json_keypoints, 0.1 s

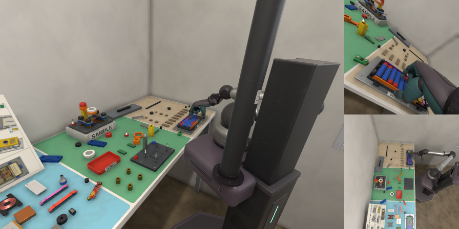R 418 -116 55, 15 9 -98, 85 49 18, 25, tips 15 20 125, 15 75 126, 7 44 74, -10 41 64, -21 39 58. Base. Camera -301 518 487, 76 -50 -41, -52 -85 6
{"arm": {"points": [399.5, -126.6, 173.1, 398.8, -127.2, 51.1, 437.0, -105.4, 58.9], "thumb": [15.0, 19.7, 124.7], "index": [15.0, 75.1, 126.2], "middle": [6.6, 43.6, 73.7], "ring": [-9.7, 41.3, 63.5], "little": [-21.4, 39.4, 57.9]}, "base": [0.0, 0.0, 0.000]}

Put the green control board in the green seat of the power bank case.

{"arm": {"points": [416.0, -111.4, 181.1, 412.3, -114.9, 58.8, 448.8, -83.3, 66.5], "thumb": [15.0, 17.3, 124.6], "index": [14.8, 76.9, 126.0], "middle": [6.6, 43.7, 74.1], "ring": [-9.7, 40.9, 65.3], "little": [-21.2, 39.5, 59.1]}, "base": [0.0, -0.1, 0.000]}
